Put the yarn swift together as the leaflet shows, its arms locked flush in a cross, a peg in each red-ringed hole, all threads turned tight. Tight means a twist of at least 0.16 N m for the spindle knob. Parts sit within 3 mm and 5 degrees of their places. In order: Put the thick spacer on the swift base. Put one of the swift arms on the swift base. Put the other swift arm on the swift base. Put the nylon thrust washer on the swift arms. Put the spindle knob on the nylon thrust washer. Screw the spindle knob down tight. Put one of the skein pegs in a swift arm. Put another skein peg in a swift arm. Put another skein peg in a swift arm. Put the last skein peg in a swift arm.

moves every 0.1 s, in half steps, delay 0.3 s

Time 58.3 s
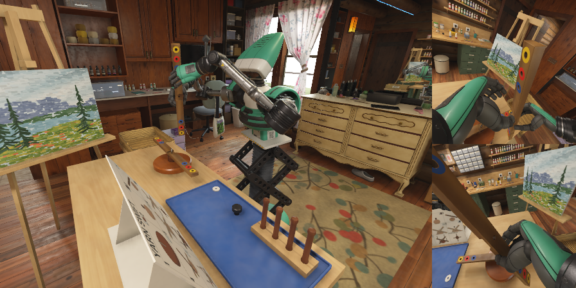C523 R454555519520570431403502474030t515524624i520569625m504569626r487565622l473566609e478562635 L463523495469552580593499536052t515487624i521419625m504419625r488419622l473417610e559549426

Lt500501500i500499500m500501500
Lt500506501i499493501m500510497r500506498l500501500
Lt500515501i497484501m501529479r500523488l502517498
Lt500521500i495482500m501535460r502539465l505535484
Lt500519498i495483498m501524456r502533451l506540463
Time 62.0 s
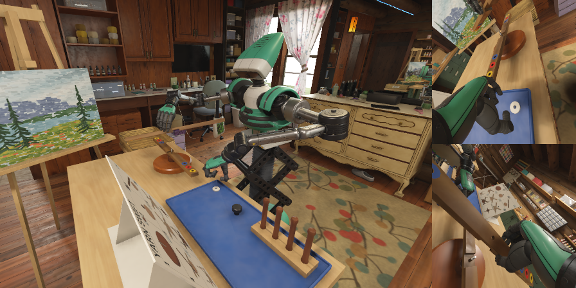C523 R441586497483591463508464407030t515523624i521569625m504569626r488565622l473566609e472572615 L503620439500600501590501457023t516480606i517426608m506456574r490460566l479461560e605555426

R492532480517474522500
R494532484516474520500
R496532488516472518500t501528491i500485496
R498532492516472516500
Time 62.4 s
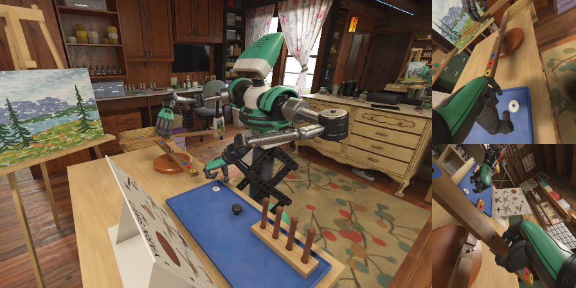C523 R439592493474591468532477408030t515523624i521569625m504569626r488565622l473566609e470571607 L503621439500600500590500457023t516480606i517426608m506456574r490460566l479461560e605555426

R498526496516478512500
R500520498512484508500
R500512498506490506500
hold
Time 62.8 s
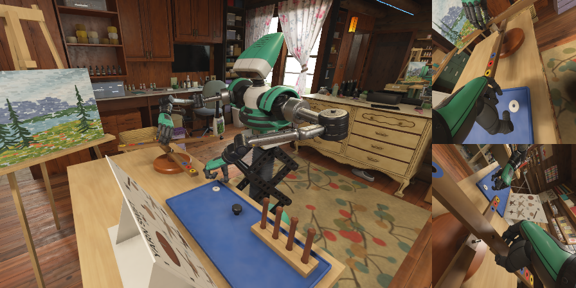C523 R437599490468591474552493415030t516524624i521569625m504569626r488565622l473566609e470571599 L503621439500600500590500457023t516480606i517426608m506456574r490460566l479461560e605555426

R500500502502500500500
hold
hold
R500508500502498496500t499527492
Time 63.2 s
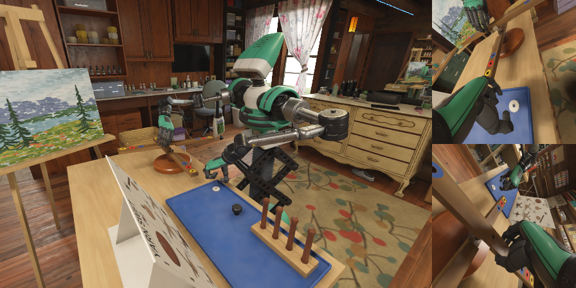C523 R437601490467591475557499418030t516524624i521569626m504569626r488565622l473566609e470571595 L503621439500600500590500457023t516480606i517426608m506456574r490460566l479461560e605555426

R500514498502498494500
R500518496504498494500
R500518496504498494500
R500518498504498492500
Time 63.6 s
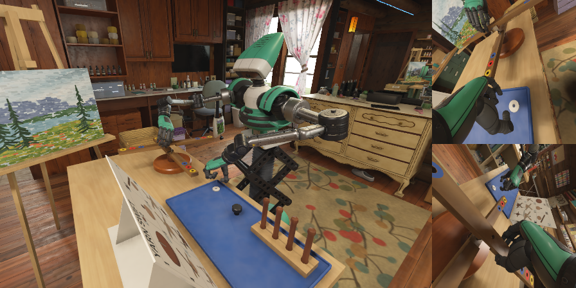C523 R437602490469592476557499418030t516524624i521569625m504569626r488565622l473566609e470570595 L503621439500600500590500457023t516480606i517426608m506456574r490460566l479461560e605555426

R498518498t500526492i499486496
R500516498502500496500
R500514500
R500512500
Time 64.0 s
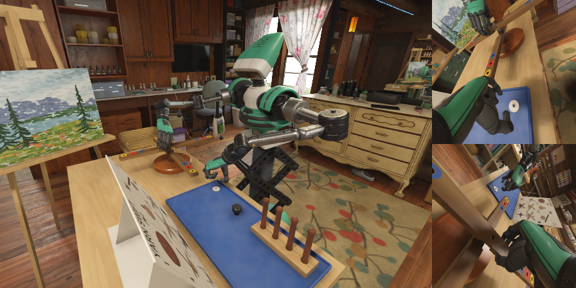C523 R437605490473594478558498419030t515524624i521569625m504569626r488565622l473566609e470572592 L503621439500600500590500457023t516480606i517426608m506456574r490460566l479461560e605555426

R500510500
R500506502
hold
hold
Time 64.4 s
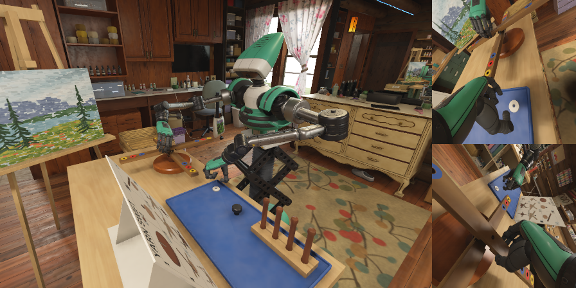C523 R437608489474594479558497419030t515524624i520569625m504569626r488565622l473566609e471573591 L503621439500600500590500457023t516480606i517426608m506456574r490460566l479461560e605555426

R502500500
hold
R502502500
hold
R500502500500502500500t499526492i500486496
hold
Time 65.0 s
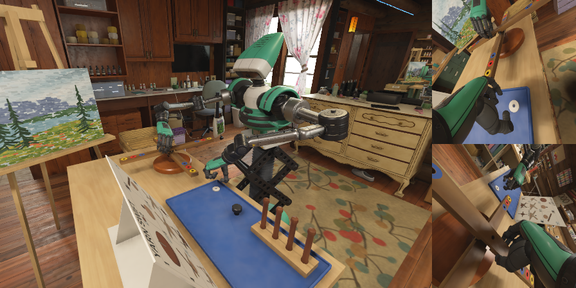C523 R437609489474594479558497419030t515524624i520569625m504569626r488565622l473566609e471573591 L503621439500600500590500457023t516480606i517426608m506456574r490460566l479461560e605555426

R502500500500500500500
R502500500
hold
hold
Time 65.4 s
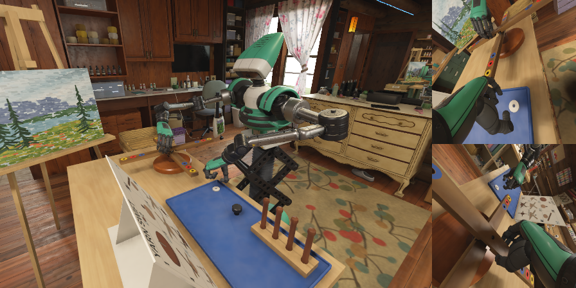C523 R437609489474594479558497418030t515524624i521569625m504569626r488565622l473566609e471573591 L503621439500600500590500457023t516480606i517426608m506456574r490460566l479461560e605555426

R502502500
R502506500
R500510500
R500512500
R500512500
R502514502e498496506
